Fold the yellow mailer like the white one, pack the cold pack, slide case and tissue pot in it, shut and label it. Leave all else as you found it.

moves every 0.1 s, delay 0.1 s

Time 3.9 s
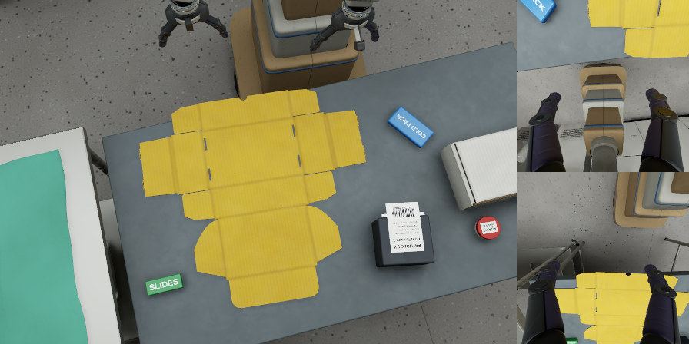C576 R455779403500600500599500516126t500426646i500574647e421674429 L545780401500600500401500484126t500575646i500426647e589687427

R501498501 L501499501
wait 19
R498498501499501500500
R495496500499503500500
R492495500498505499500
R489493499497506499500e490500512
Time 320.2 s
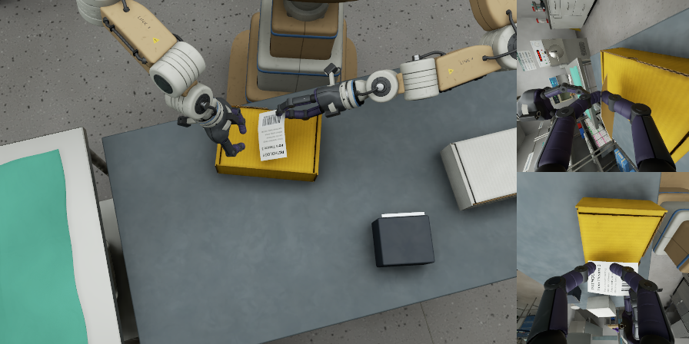C576 R484778341537593497509500600020t500481646i500518647e424704386 L508780356413548491548587496000t500504644i500493646e622744380

R508505501 L501509501
R516512500 L501519501
R520516499 L501521502
R518517499 L501516501500500500500
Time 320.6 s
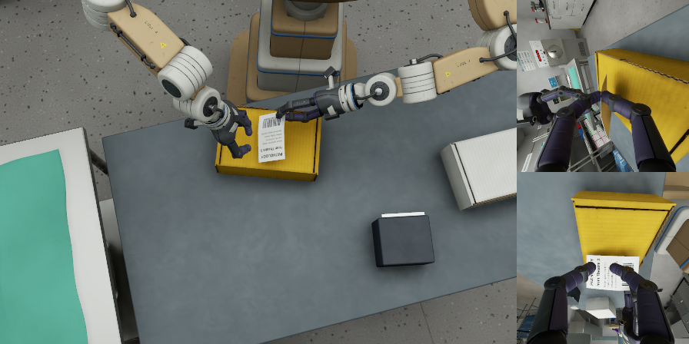C576 R488781341538593497509500600020t500481646i500518647e427706385 L508785356413548492548587496000t500504644i500493646e622746381

R515518500 L500511502
R511517500 L500507502
R506516500
R503516501 L500500501
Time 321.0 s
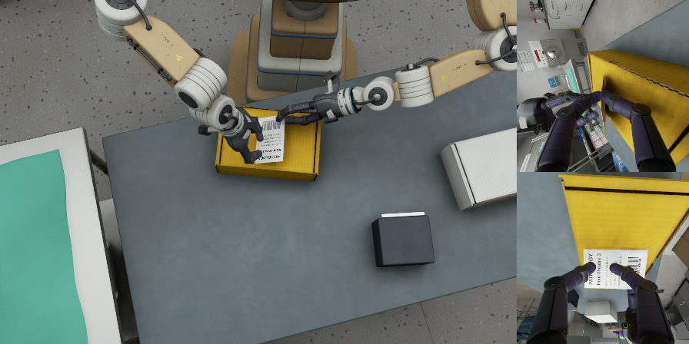C576 R494790340537593497509500600020t500481646i500518647e432711382 L508790356413548492548587496000t500504644i500493646e621749382

R500515501
R500513501
R499505501
R499498502
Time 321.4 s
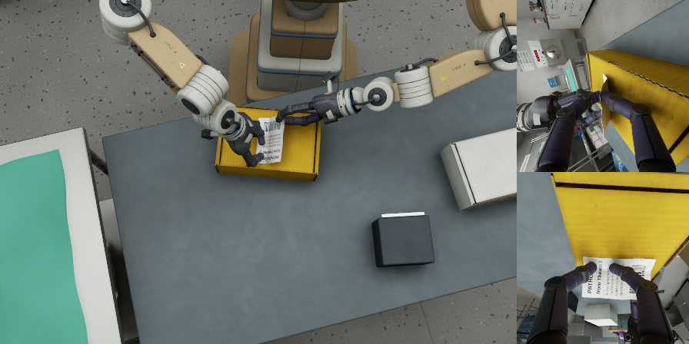C576 R495795339538592497509500600018t500483645i500517646e433714381 L508791356413548492548587496000t500505645i500494646e621750382

R504491502
R512486501
R521491500
R525501499
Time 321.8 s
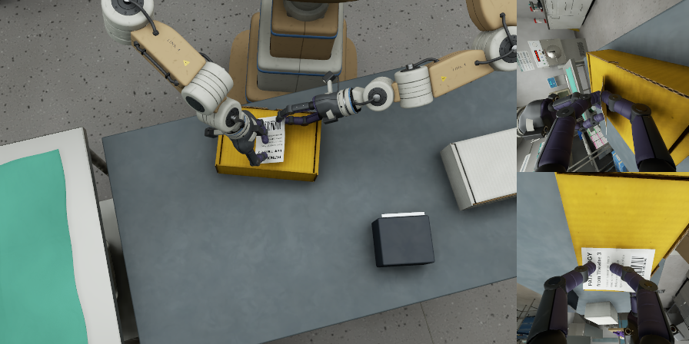C576 R498791339538593497509500600020t500481646i500518647e435713381 L508790356413548492548587496000t500504644i500494646e621750382

R518509500
R507512501
R500507501
R498501503
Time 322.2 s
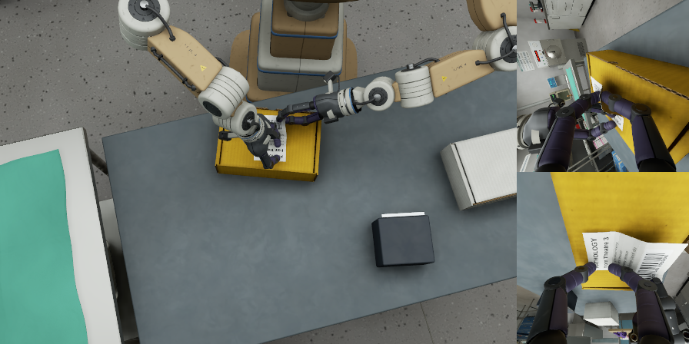C576 R504795339538593497509500600017t500482646i500516646e441715379 L508790356413548492548587496000t500504644i500494646e621750382

R497494504i500503501
R495487508i500504501
R488487521
R480493533i500501500
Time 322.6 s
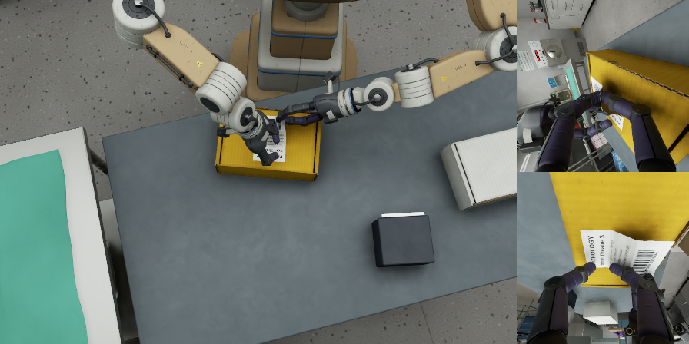C576 R503792341537593497509500600020t500481646i500518647e439714380 L508790356413548492548588496000t500504644i500494646e621750382

R479500534
R484506527
R492511515
R498513506
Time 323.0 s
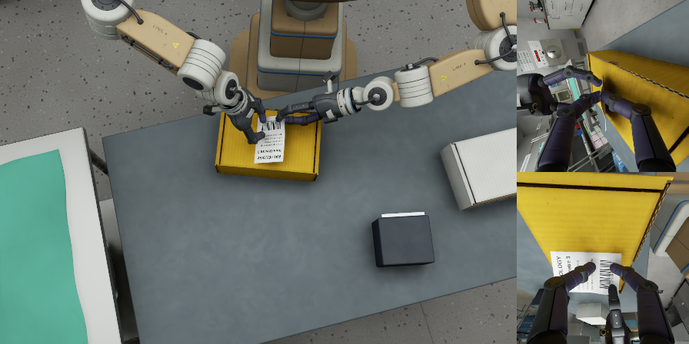C576 R495793353538593496509501600020t500481646i500518646e425715384 L508790356413548492548587496000t500504644i500494646e621750382

R500509501
hold
R499505502i500499500 L501497501
hold
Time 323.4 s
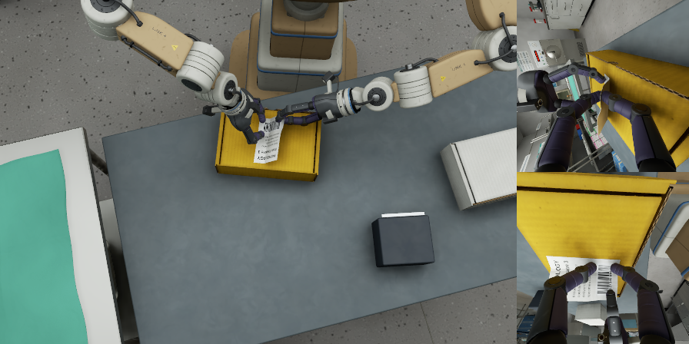C576 R495795353538592496509501600020t500483645i500519646e424716385 L508791356413548492548587496000t500504644i500494646e621750382

Rt500498501i500498500
hold
Rt500494501i500501500 Lt500487493i500523486
L501496501t500495498i500508496
R499505502t500493502i500502501 Lt500501500i500499500
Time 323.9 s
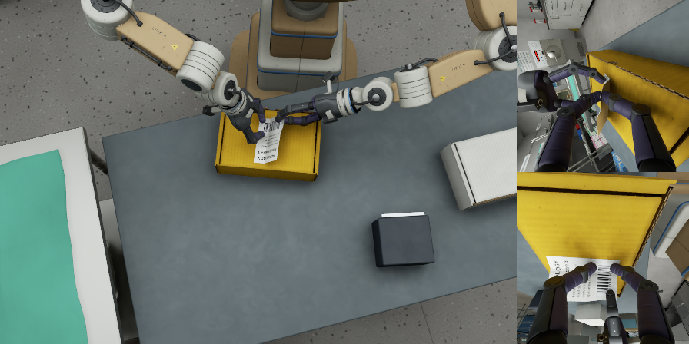C576 R495795353538592496509501600020t500482645i500519646e424717385 L508791356413548492549587496000t500505645i500494646e621750382

Rt500493502i500503501 L501495501t500503500i500497500
Rt500492502 L501495501t500504499i500495500
Rt500492503i500503501 L501495501t500515499i500484500
Rt500492503 L501495501t500515499i500486501
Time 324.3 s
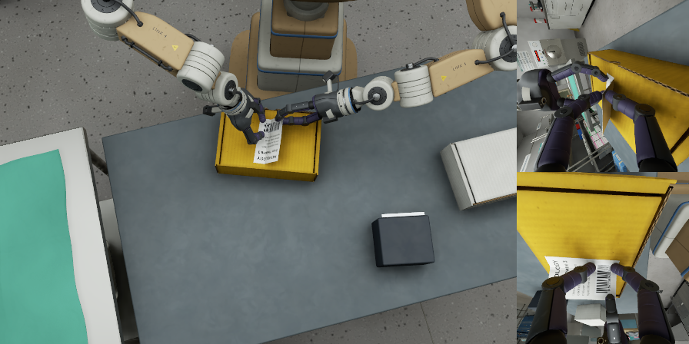C576 R495795354538592496508501600022t500481645i500519646e425717385 L508790356413548492548587496005t500513646i500490646e621749382

Rt500491503i500504501 L503496501t500514499
L504497501t500509499
Rt500491503 L506497501i500498500
Rt500490503 L511496501t500499499
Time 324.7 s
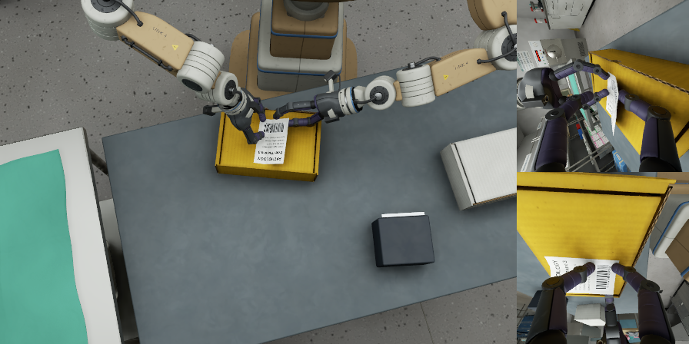C576 R495795353538592496508501600026t500479645i500522647e425717385 L509788356412548492548588496037t500532646i500478647e622749382

L520496500t500496499
R499504502i500499500 L527496499t500495500
R500501502i500498499e503497499 L522495499500500499500t500495500
R500497501 L513495499500500498500t500495500
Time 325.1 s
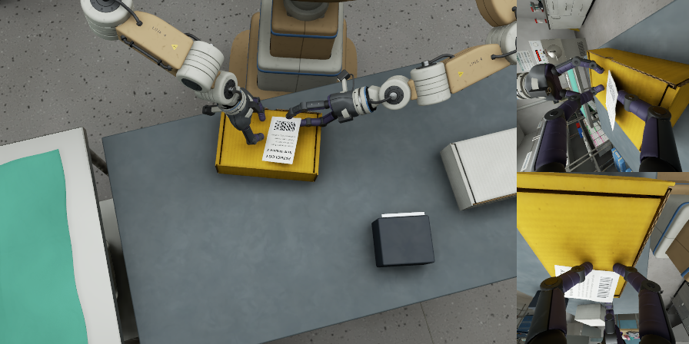C576 R495795354538592496509501600030t500476646i500523647e424717385 L517787355413548491548587496033t500528645i500477647e628747384

R503493500t500496502 L512491499500500497500t500496500
R508489500t500499501 L517486499500500496500t500497501
R515489501t500505499 L529482499500501496500
R520492501t500506498 L538480499499501496500
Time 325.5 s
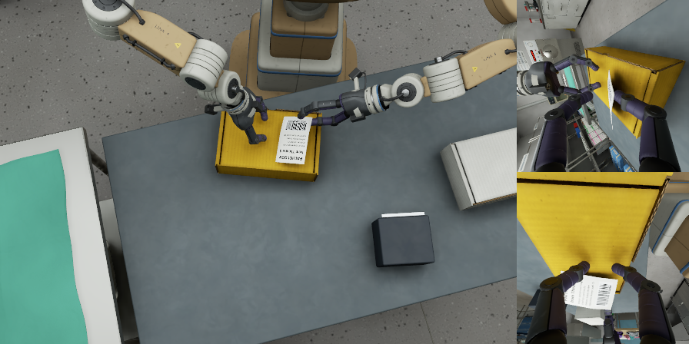C576 R497792353538593497509500600033t500472648i500521646e426714384 L524783355415552492552585496029t500523646i500477647e632743385

R520498501t500506498 L535484499e522480509
R517504500 L526487498500500498500
R509510500 L513493499
R502513501 L504497500
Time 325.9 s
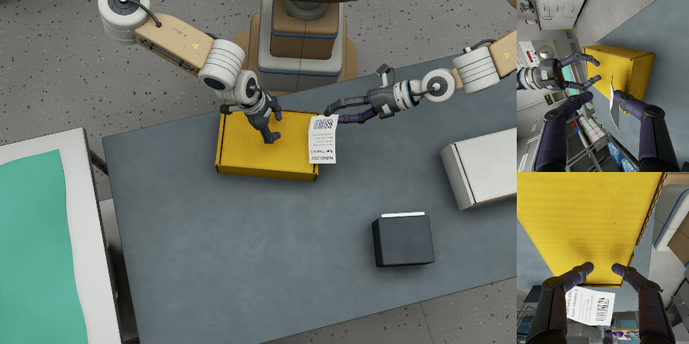C576 R505793353537593497509500600026t500478646i500521646e433714382 L538777354417555491556583495028t500522646i500477647e642735389

R498509502
R498504502 Lt500501500
R499504503
hold
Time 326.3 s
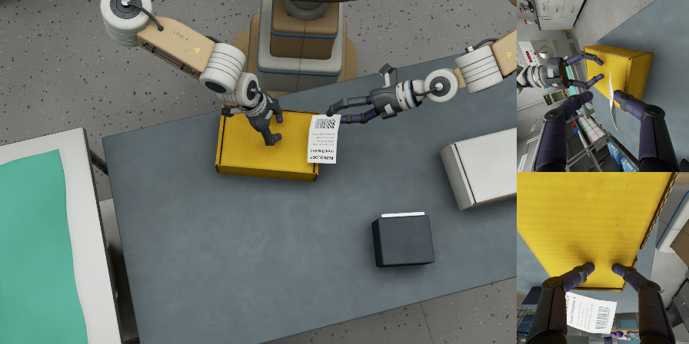C576 R505795353538593496509501600025t500480645i500521646e433716381 L538777354417555492556583495029t500523646i500477647e643734390

Rt500498501
hold
hold
Rt500497501
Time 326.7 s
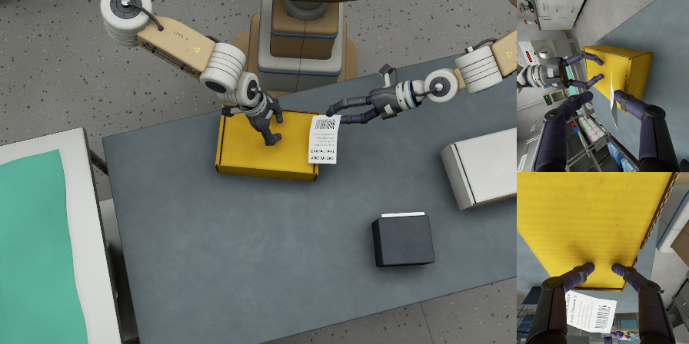C576 R505795353538593496509501600025t500479645i500521646e433716381 L538777353417555492556583495029t500523646i500477647e643734390

L498499501
hold
Rt500497502
hold
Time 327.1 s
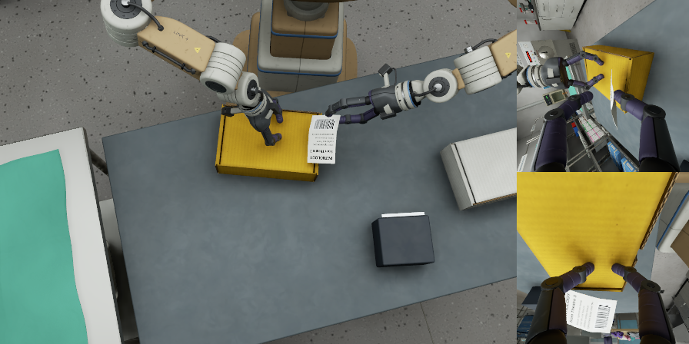C576 R505795353538593496509501600025t500479645i500521646e433716381 L538777353417555492556583495029t500523646i500477647e643734389

hold
hold
hold
hold
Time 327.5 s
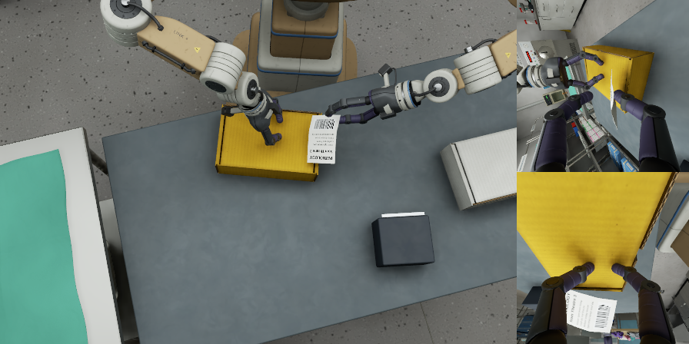C576 R505795353538593495509501600025t500479646i500521646e433716381 L538777353417555492556583495029t500523646i500477647e643734389

R497496501501500500500t500500501i500498499 L499498502i500505500
R494489499501500499500t500506498i500491497 L497499502
R488482493500500496500t500513495i500483494 L487500502503498501500i500505500
R480480488499500493500t500514494i500482493 L475503503506496501500i500505500
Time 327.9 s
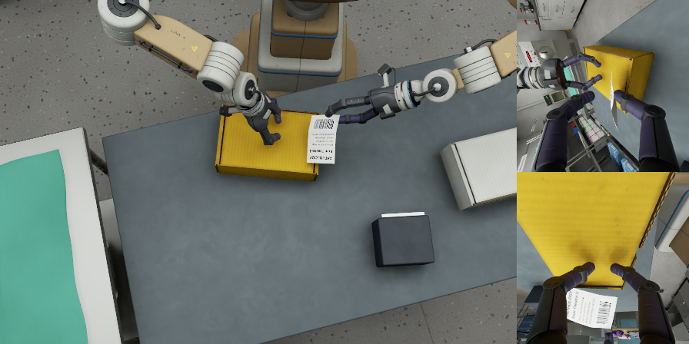C576 R503792351540592496509501600013t500484644i500514644e430715382 L536777354417555492555583497025t500523646i500481647e641735388

R472482484499500490500t500496502i500505503 L463505504508495502500t500496499i500504499
R468485481500500489500 L456507504510494503500t500489497i500513495
R474489482500500490500 L456509504511492503500t500482493i500522489
R483494486499500492500 L460510504511492502500t500480491i500527485
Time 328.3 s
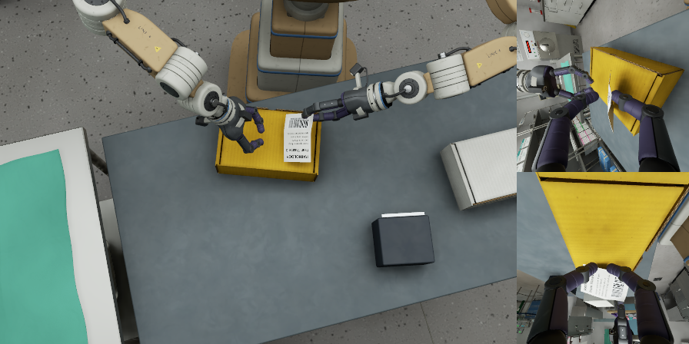C576 R492785343553585495509500600019t500481646i500517646e419715388 L518781355415553492552584514003t500514643i500493642e629742382

R496501491 L469512503511493502500t500487494i500518490
R504505495500500499500 L476513502511493501500t500490497i500512495
R508507499 L487515501509493501500t500495500i500505500
R507507500 L496515501508494501500i500504500e494508502
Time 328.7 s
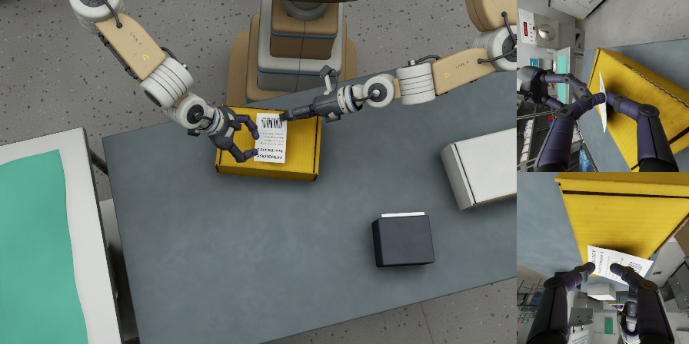C576 R491787340556583495509500600021t500481646i500518647e419716388 L507786355415553492548582531000t500510642i500498641e620746380

R505506501 L501514501506496501500
R503504501 L501510500504497500500t500498499i500502500
R502502501 L501505501503498500500t500499500i500500501
L501501501t500501501i500498502
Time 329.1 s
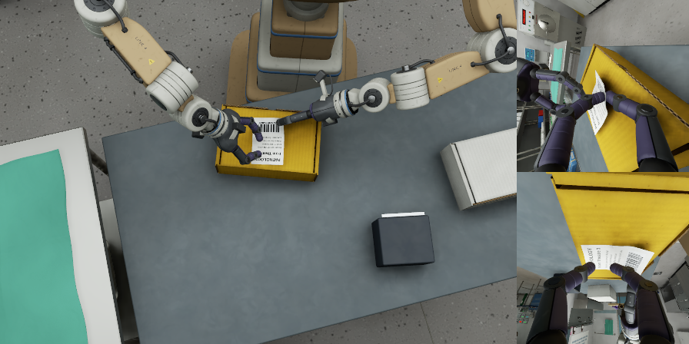C576 R493790340556583495509500600021t500481646i500518647e421718387 L507792355415553492545579541000t500510644i500497643e618750381

Lt500502501i500496502
Lt500503501i500496502
Li500496502
Lt500504501i500492502
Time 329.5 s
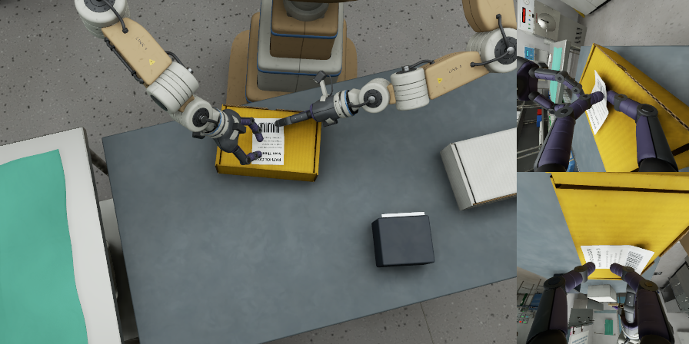C576 R493790340556583495509500600021t500481646i500518647e421718387 L507792355415553492545579542002t500512645i500493645e618750382

Lt500503501
L501498501t500503502
hold
hold
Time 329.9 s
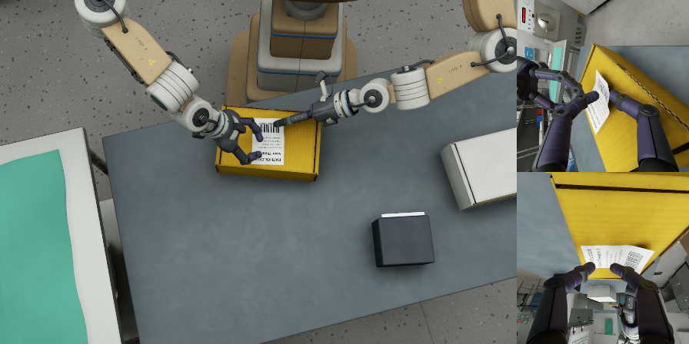C576 R493790340556583495509500600021t500481646i500518647e421718387 L507792355415553492545579541013t500516646i500486647e618750382

hold
R501504502
R502509502 Lt500499499
R502512502
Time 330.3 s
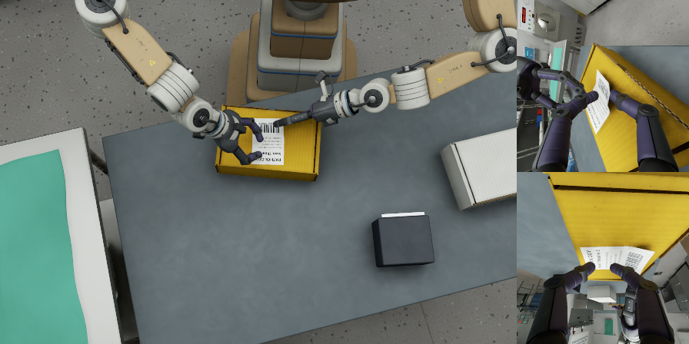C576 R493791340556583495509500600021t500481646i500519647e421719386 L507792355415553492545579541014t500517647i500486647e618750382

R502512502 Lt500499499
R501509502
R501506502 Lt500499500
hold
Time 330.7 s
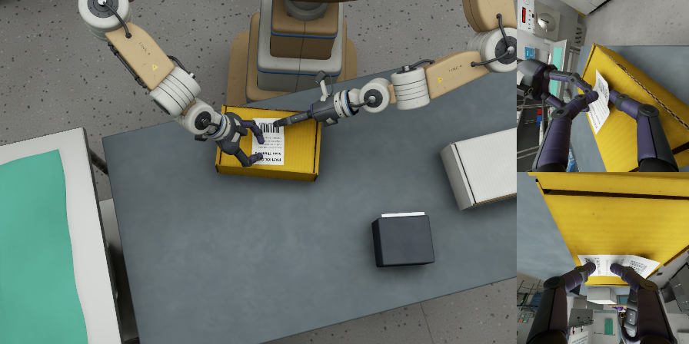C576 R494795340556583495509501600021t500481646i500519647e422721386 L507792355415553492545579541013t500516646i500486647e618750382

hold
R500504502
R501503502t500498501i500501500
R502498502 Lt500500499
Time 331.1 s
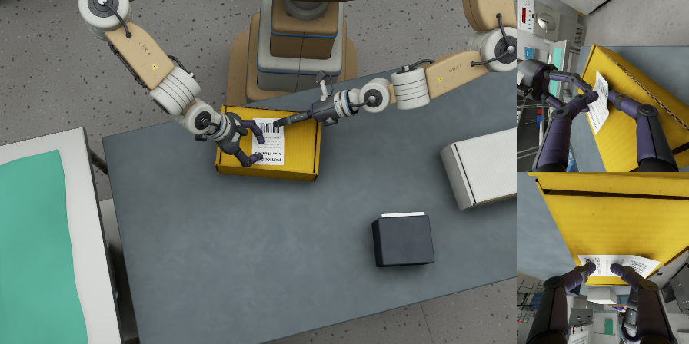C576 R494795340556583494509501600021t500481646i500519646e422721386 L507792355415553492545579541012t500515646i500486647e618750382

R506493502
R518492500
R527495499
R522502499t500501500
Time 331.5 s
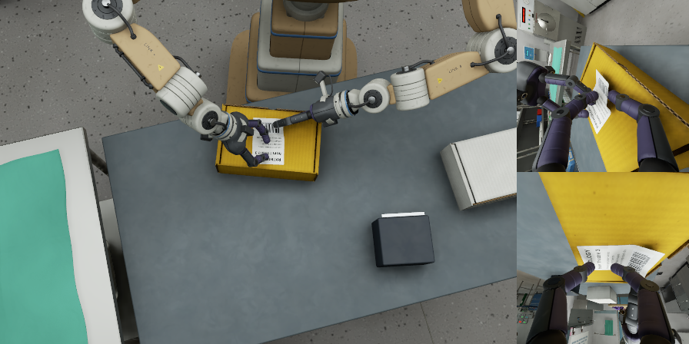C576 R499793340556583495509500600023t500480646i500520646e424721385 L507792355415553492545579541012t500515645i500486647e618750382

R511508500i500499500
R503508501 Lt500500501
R501506502t500499500
hold
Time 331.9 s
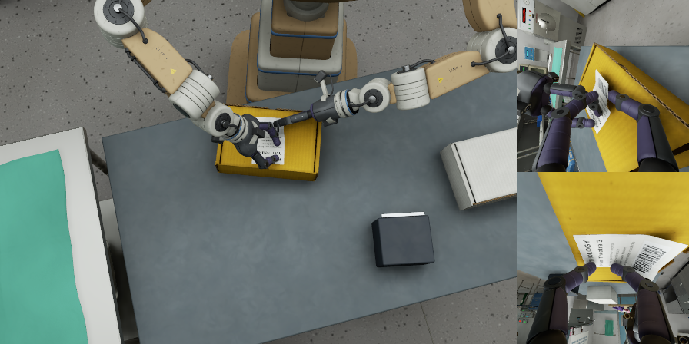C576 R503795339556583494509501600020t500482646i500519646e429722383 L507792355415553492545579541012t500515646i500486647e618750382

hold
hold
R500505503t500497501
Rt500497502i500501501
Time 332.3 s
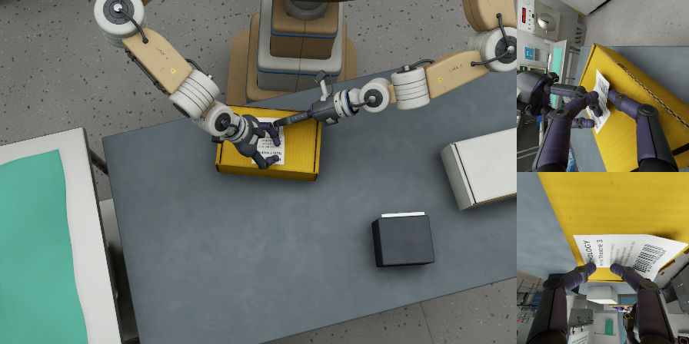C576 R504795339556583494509501600020t500482645i500519646e429722383 L507792355415553492545579541012t500515646i500486647e618750382

hold
Rt500497502
Rt500496502
hold
Rt500495502 L502499501
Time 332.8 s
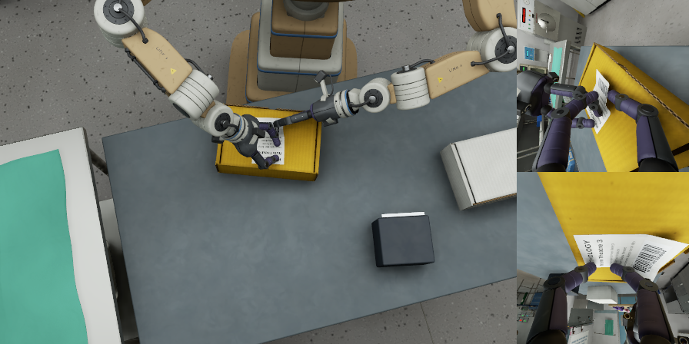C576 R504795339556583494509501600020t500482645i500519647e429722383 L508792355415553492545579541012t500515646i500486647e618750382

L504499502
L505498504
L506497505
Rt500494503 L508497507t500499499
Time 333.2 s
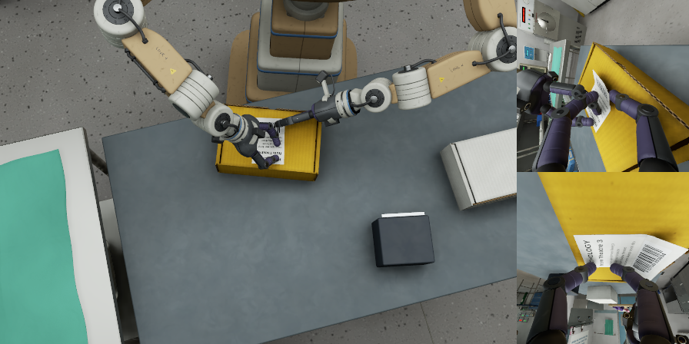C576 R504795339556583494509501600020t500482645i500519647e429722383 L509792355415553491545579541013t500516647i500486647e619750382

L511497507
Rt500492503 L512497507t500498498
L511497506
Rt500490503 L507498504t500497498
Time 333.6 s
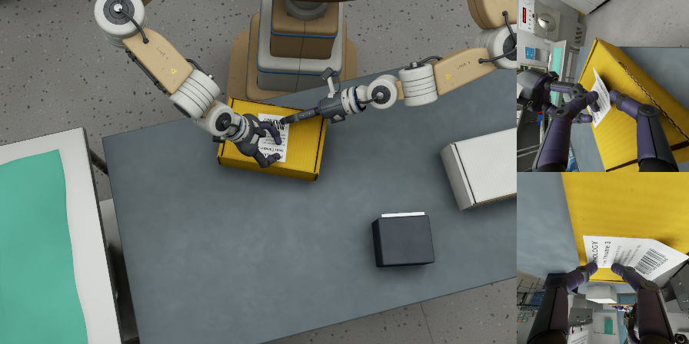C576 R504795339556582495509500600019t500484645i500520647e429722383 L512792357415552491545579541014t500517647i500486647e623750384

Rt500489503i500499500
Rt500488503 L502498503t500497498
Ri500499499
Rt500487503i500498499 Lt500497499
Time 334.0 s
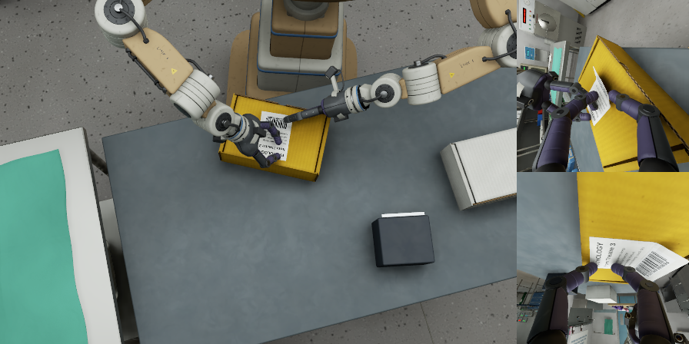C576 R504795339557582495508500600020t500484645i500520647e429722383 L514792357415552491545579541013t500516646i500486647e624750384

R498502501501504501500t500487503 Lt500497499
R497498503501508501500t500486504 L500499501
R496492506500510501500t500488503
R493486511500509500500i500500501 L499498501
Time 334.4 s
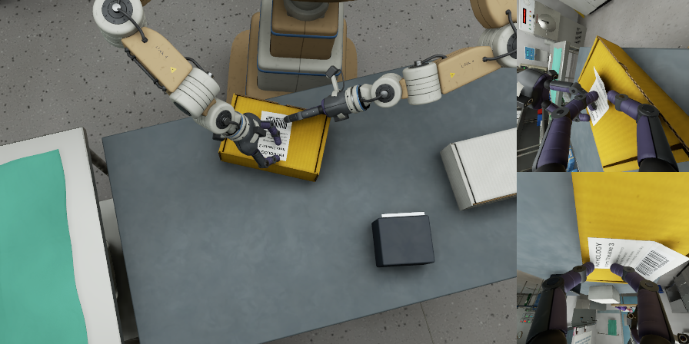C576 R504795339556583492514500599025t500477647i500519646e428723384 L514792358415552492545579541011t500513645i500486647e624750384

R489482521500506500500t500504499e478490510
R485481531t500509498 Lt500501500
R490485537t500510498 Lt500501501
R498491538 L500499501
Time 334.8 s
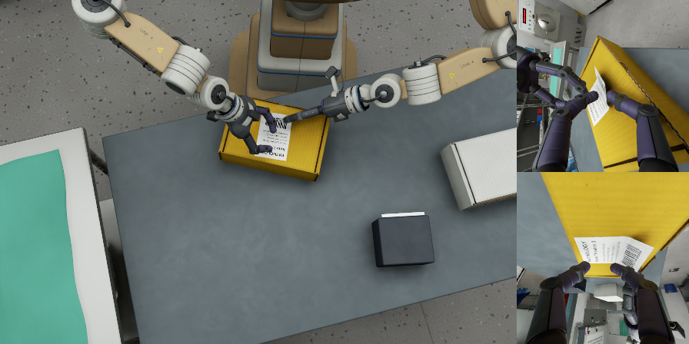C576 R499788347554583487523501597028t500474648i500519647e418719388 L513792357415553492545579541010t500513645i500486647e624750384

R504498536i500500499 Lt500501501
R506502531
R505508519
R502513508 Lt500502501
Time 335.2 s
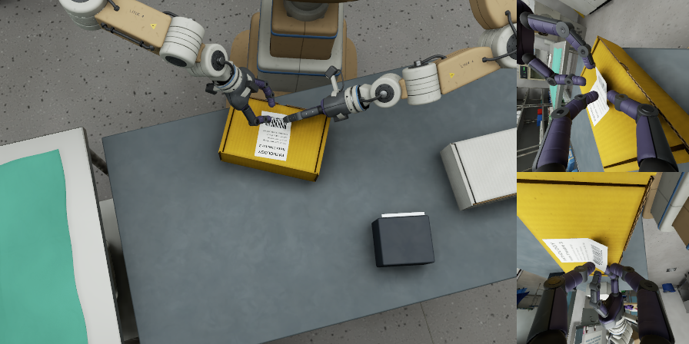C576 R500787362554583487523501597022t500480646i500519646e412720392 L513792357415553492545579541011t500514646i500486647e624750384

R501515503
R501515502
R501513502
R501510502
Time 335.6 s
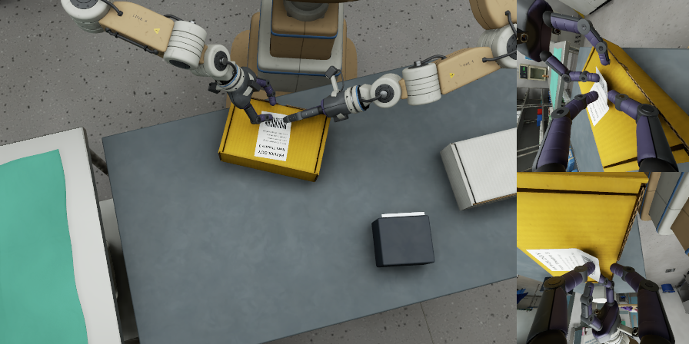C576 R500794364554583487523500597022t500480646i500519646e413724392 L513792358415553492545579541013t500516647i500486647e624750384

R501508502 Lt500498499
R500507502 Lt500495498
R500506502 Lt500494497
Lt500493497
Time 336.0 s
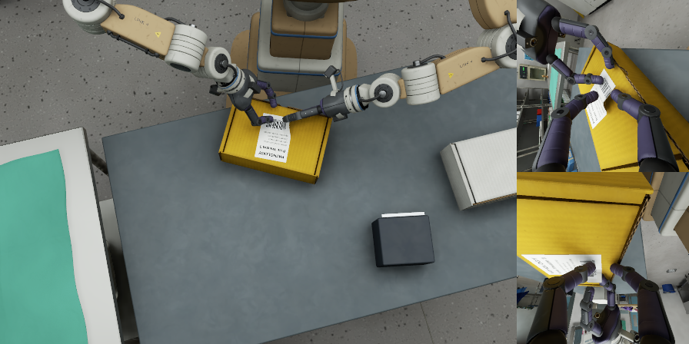C576 R501796363555582486523501597021t500481646i500519646e413726392 L513792358415553492545579542017t500520648i500486647e624750384

R500506503 Lt500492497
Lt500492497
Rt500498501 Lt500492497
Lt500492497
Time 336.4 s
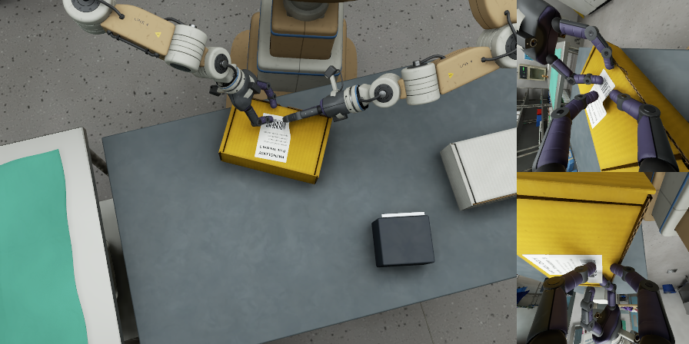C576 R501796363555582486523502597020t500482645i500519646e413726392 L513792358415553492545579542015t500518647i500486647e624750384

Lt500500501
Rt500497501 Lt500503501
Rt500497502
R500507503 Lt500502501
